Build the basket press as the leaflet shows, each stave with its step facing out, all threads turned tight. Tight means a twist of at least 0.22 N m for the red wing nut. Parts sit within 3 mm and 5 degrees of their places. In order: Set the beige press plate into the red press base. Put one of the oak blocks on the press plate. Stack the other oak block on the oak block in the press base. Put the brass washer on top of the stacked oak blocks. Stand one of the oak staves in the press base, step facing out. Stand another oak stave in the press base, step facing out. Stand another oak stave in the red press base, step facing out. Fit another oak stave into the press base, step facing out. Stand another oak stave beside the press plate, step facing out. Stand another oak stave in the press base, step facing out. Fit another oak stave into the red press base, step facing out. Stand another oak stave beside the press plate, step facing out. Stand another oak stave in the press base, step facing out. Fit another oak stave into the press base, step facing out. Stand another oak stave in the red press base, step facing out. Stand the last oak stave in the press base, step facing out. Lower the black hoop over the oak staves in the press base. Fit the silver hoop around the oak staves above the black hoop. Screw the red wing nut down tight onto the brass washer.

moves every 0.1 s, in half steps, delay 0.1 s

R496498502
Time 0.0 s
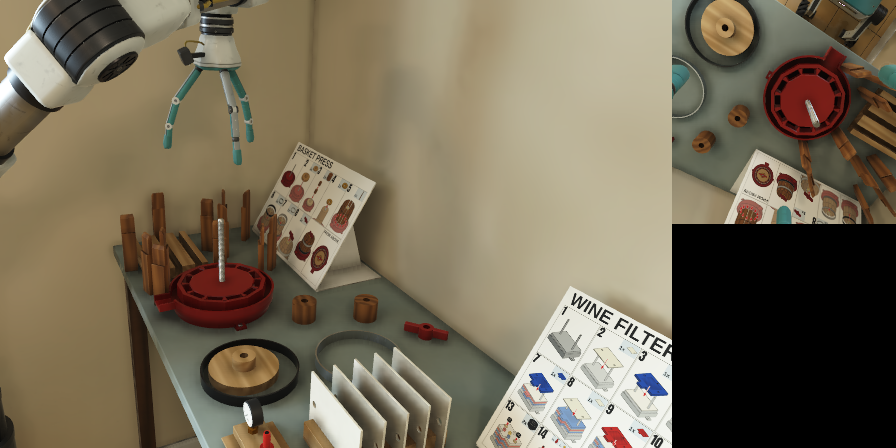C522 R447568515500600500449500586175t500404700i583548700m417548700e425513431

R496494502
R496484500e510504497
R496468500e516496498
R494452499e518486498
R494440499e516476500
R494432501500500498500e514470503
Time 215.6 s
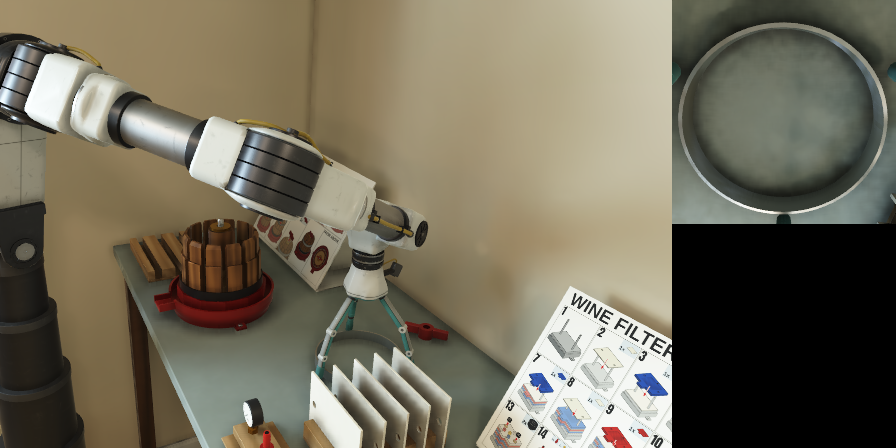C522 R520664488500600499519499402175t500398697i588551696m412551696e482550419

Rt500510503i492495503m507497503
Rt500513502i489494503m510495503
Rt500510501i491495501m508495502
Rt500500501i491495500m508495501
Rt500505502i494496502m507495503
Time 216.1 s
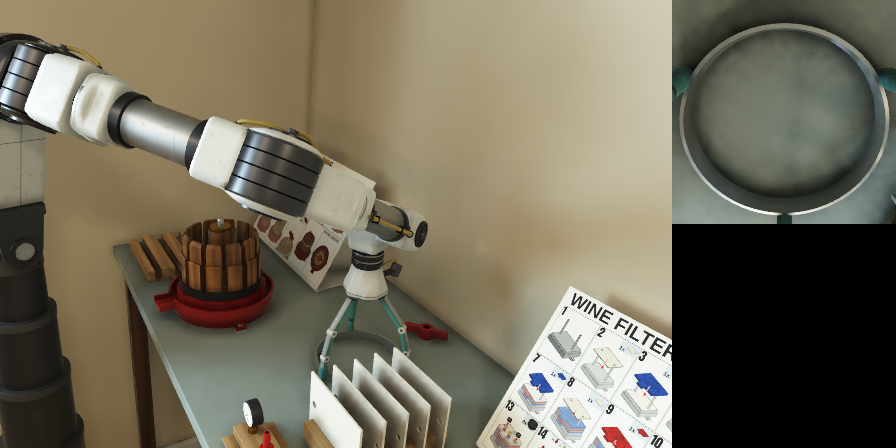C522 R520664488500600499519499402172t500409699i579546699m419547698e482550419

Rt500514503i485491505m517490505
Rt500524504i476487507m526486507
Rt500523504i473485506m528484506
R496494502t500520504i473483506m528482506
R496488502
R496460502m527482507
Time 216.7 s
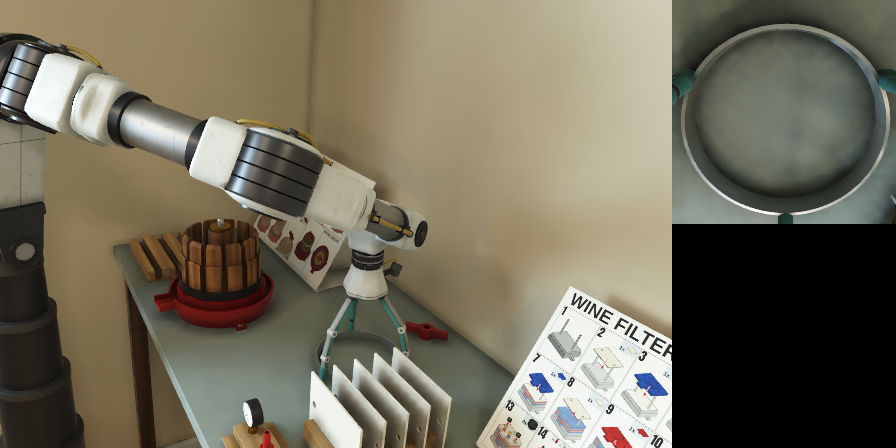C522 R520664488500600499519499402169t500411700i578546699m421548699e482550419

R496424502
R491388505
R481366508
R464358523500498500500
R445364533
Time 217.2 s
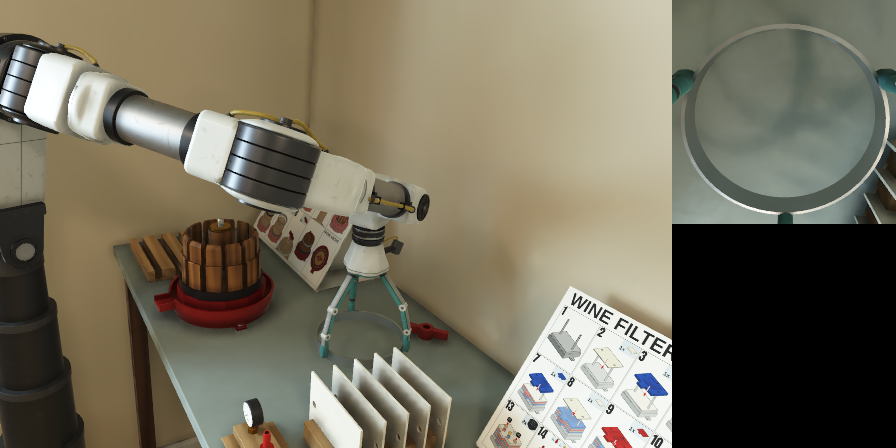C522 R519650489500600500519500402169t500411699i578546700m421547699e481546415

R423380547
R408398558500498502500
R395416566500496502500
R387430572e517494532
R382436575i473484506e522494544
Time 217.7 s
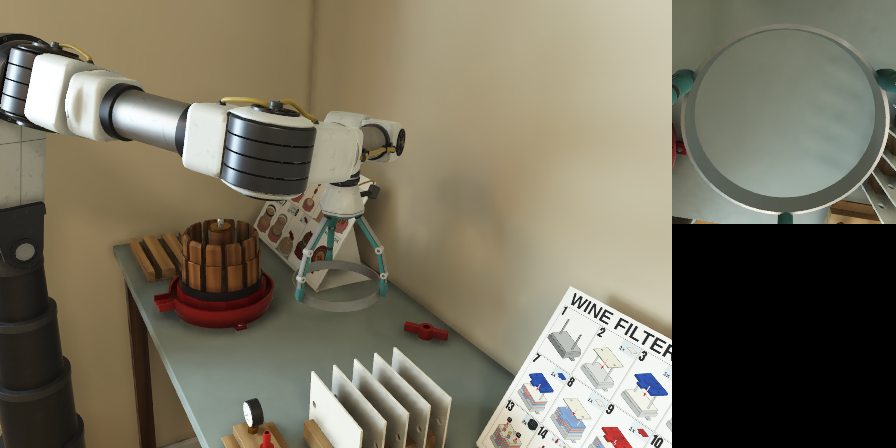C522 R505626499500600500521500402169t500411699i578546700m421547699e481542414

R380440575500498500500
R380440575
R382442575500496500500
R382442575
R382440575
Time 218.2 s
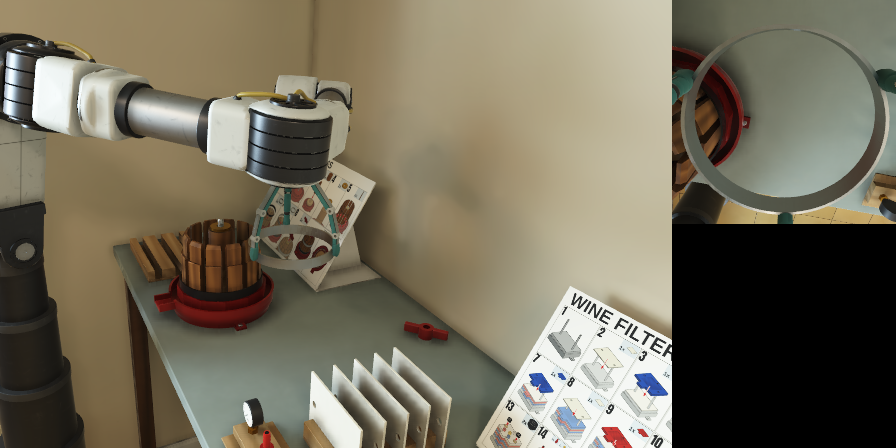C522 R481615514501600500522500403169t500411700i578546700m420547699e486541426

R380442575500498502500e524492603
R380444575500496502500
R378456577
R380478575
R398524563500498500500
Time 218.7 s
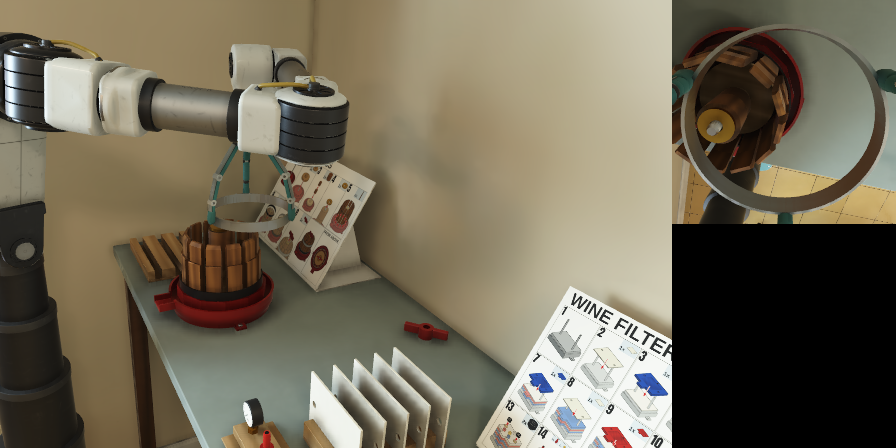C522 R457604530500600500525500403169t500411700i578546700m420547699e491540450

R421564547
R451582526
R475572512
R490544503
R496520500
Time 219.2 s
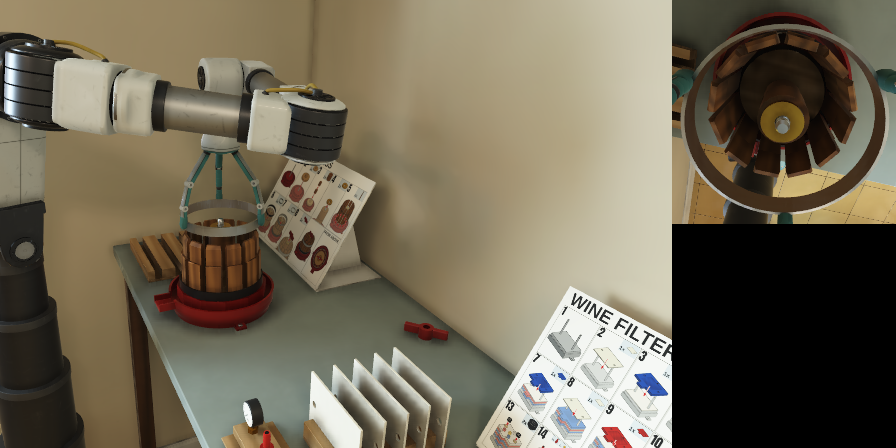C522 R443614540500600499525499403169t500411699i578546700m420547699e491547466

hold
hold
hold
R496498500
R496500502
R496504502i472485506m526482506
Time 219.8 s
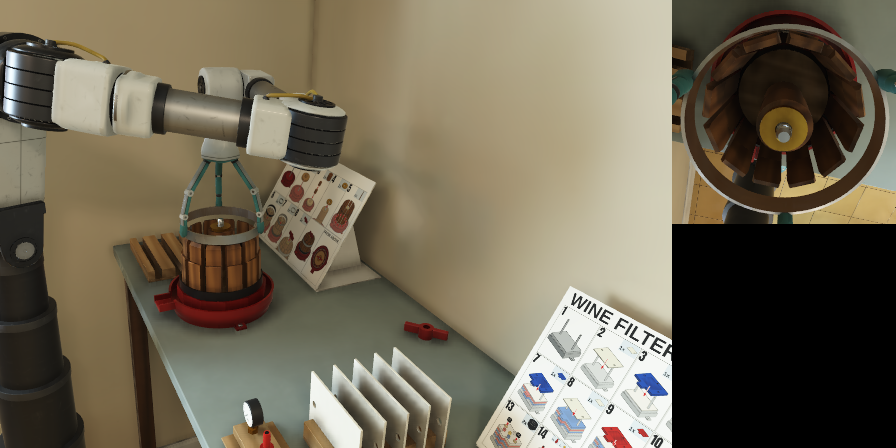C522 R443617540500600500525500403169t500411700i578546700m420547699e491548466

R496508502
R496510502
R496510500
R496510500
R496510500i474483505m527483506
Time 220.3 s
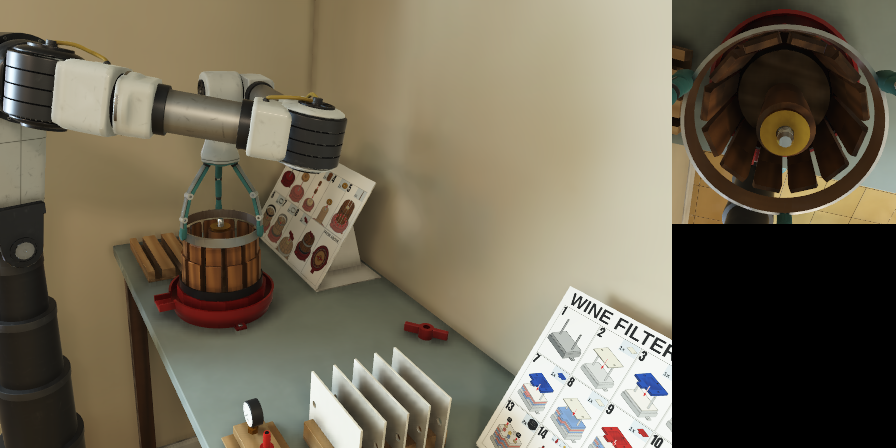C522 R442619540500600500525500403169t500411699i577546700m420547699e491549466

R496510500
R496510500
R496510500
R496510500
R498510500
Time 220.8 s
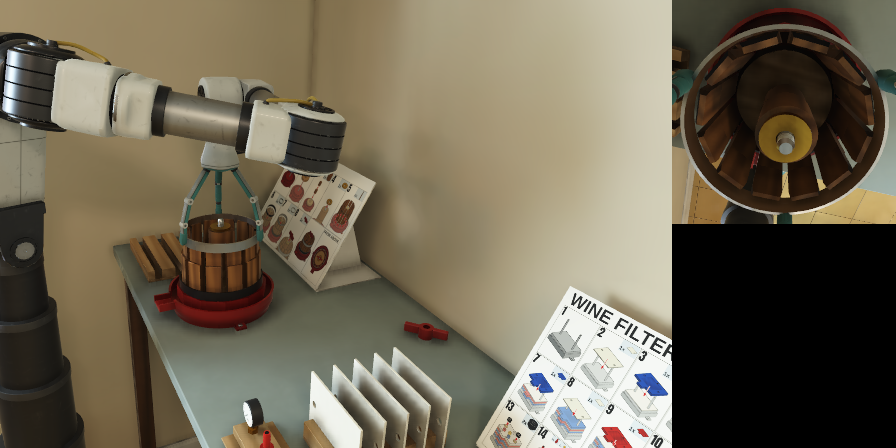C522 R442622540500600500525500403169t500411699i577546700m420547699e490550466

R498510500
R498510500
R496510500
R496512500
R496512500m527484506
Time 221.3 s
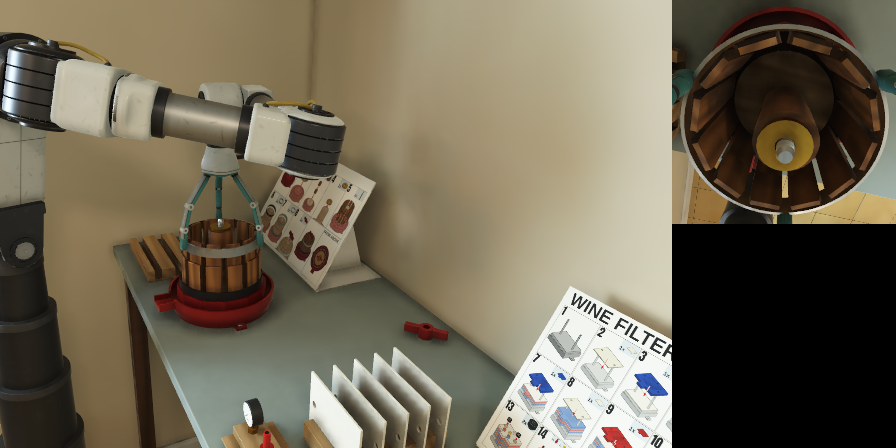C522 R443625540500600500525500403169t500411699i577546700m420547699e490552466

R496510500
R496510500
R498510500
R498510500e501496494
R498510500
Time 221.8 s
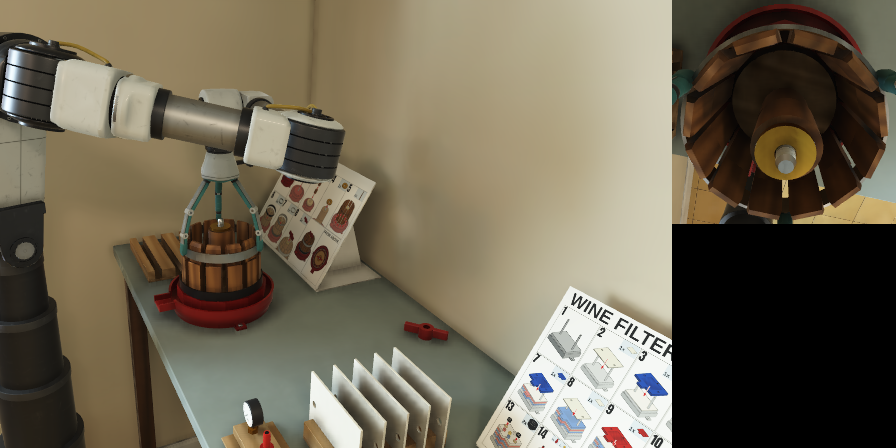C522 R442628540500600500525500403169t500411699i578546700m420547699e490553466

R496510500
R496510502
hold
hold
hold
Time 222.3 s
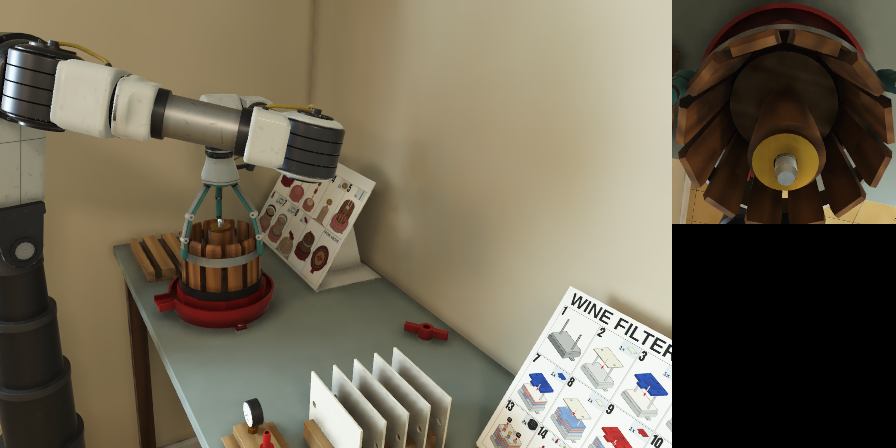C522 R442631540500600499525499403169t500411700i578546700m420548699e490553466

R498496500500500500500
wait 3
R496498500t500512503i484491504m516490504
Rt500502501i497498501m503498501
Rt500499500i501500500m499500500
Rt500499500i501501500m499501500
Rt500499500i501501500m499501500
Rt500498500i502501500m498501500
Rt500493500i504502500m496502499
Rt500494500i503501500m497500500
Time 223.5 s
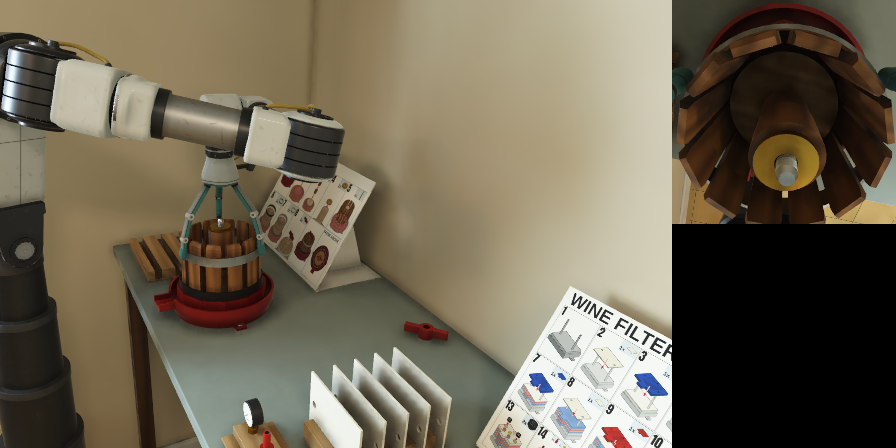C522 R442630540500600499525499403175t500407699i581548699m417550699e490553466

Rm500499501
hold
R496486500m501499500
R496458500
R504424498500498500500
R520398496500492500500
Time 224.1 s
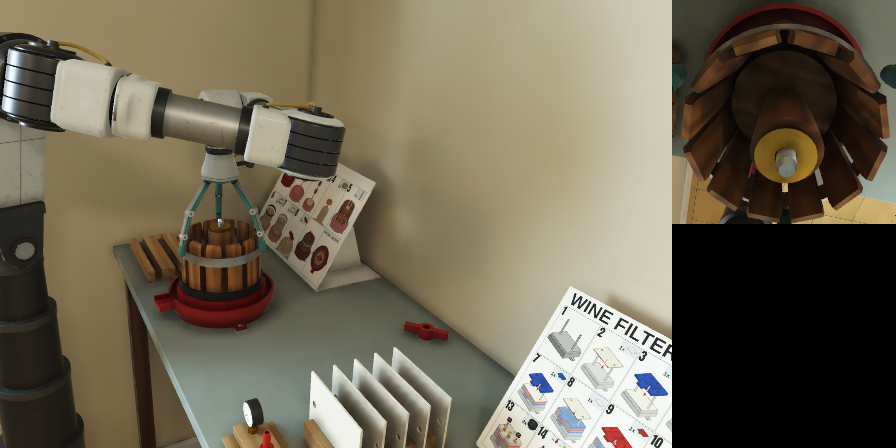C522 R442627540500600499526499403175t500402699i584549699m416549699e490552466

R547396490500484500500
R582426482500476500500
R611468474500468500500t500506501i496497501m502498501
R627504470500462500500t500512501i491494501m507496501
R633526470500456500500t500512500i490494500m510494501
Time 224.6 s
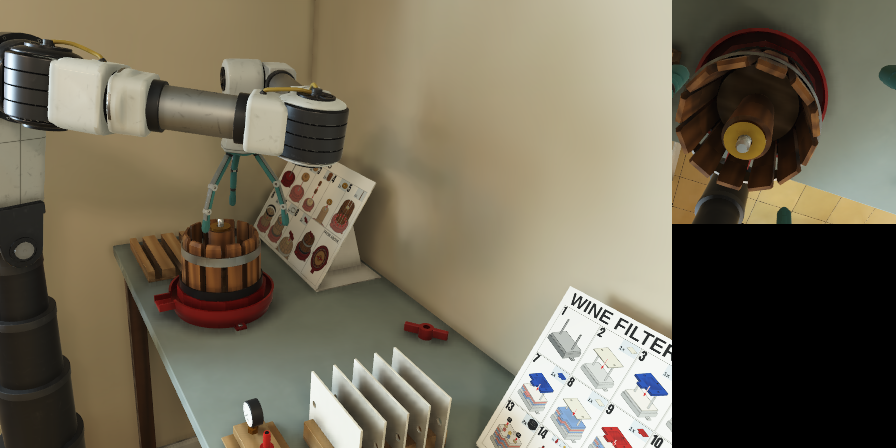C522 R457613537500600500539500408175t500406700i582547700m417548699e491544458

R635534471500452500500t500510499i491495499m511494500
R635536471500450498500t500510499i491495499m510495499
R635538471500448498500t500511500i490494500m509495500e493496449
R633538470500444498500t500512500i489494500m510494500
R633538470500442498500t500513500i489494500m511493500
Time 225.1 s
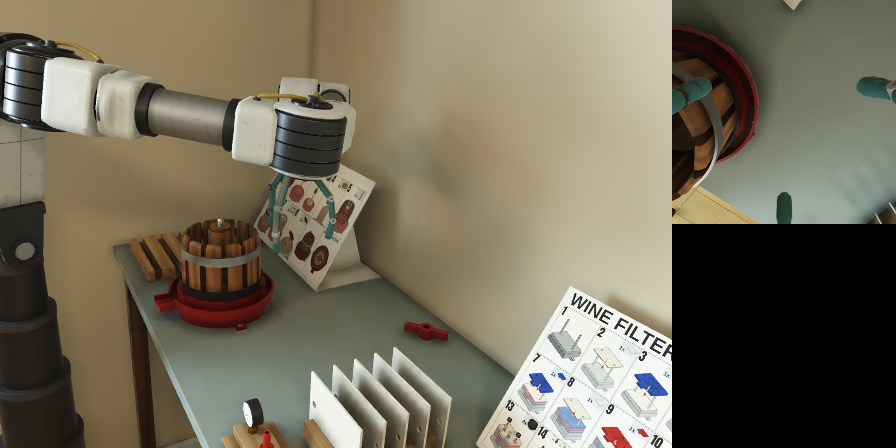C522 R485620531499600499568500427138t500426699i565537699m434538699e490545444

R633538470500442498500t500512500i489494500m510494500
R633538470500442498500t500512500i489493500m510494500
R635536471500442498500t500512500i489493500m511494500
R635536471500442498500t500512500i489494500m510494500
R635536471500444498500t500512500i489494500m510494500
